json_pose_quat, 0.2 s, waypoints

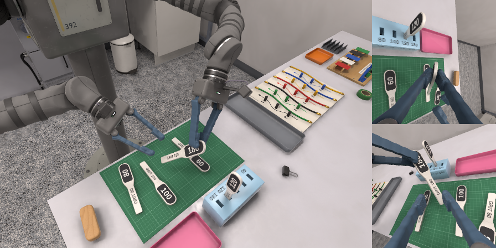R 538 -39 135, 78 43 -46, 33 -90 -29, 38. L 640 32 188, 36 -60 -72, -20 -80 57, 7. Camera 873 -235 650, -49 46 -74, 65 76 5
{"right": {"position": [0.538, -0.039, 0.135], "rotation": [0.212, -0.851, -0.075, -0.474], "gripper": 0.038}, "left": {"position": [0.640, 0.032, 0.188], "rotation": [0.315, 0.925, -0.039, 0.208], "gripper": 0.007}}

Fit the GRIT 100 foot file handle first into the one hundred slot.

{"right": {"position": [0.544, -0.045, 0.118], "rotation": [0.167, -0.869, -0.057, -0.463]}, "left": {"position": [0.656, 0.027, 0.203], "rotation": [0.229, 0.929, -0.029, 0.289], "gripper": 0.000}}
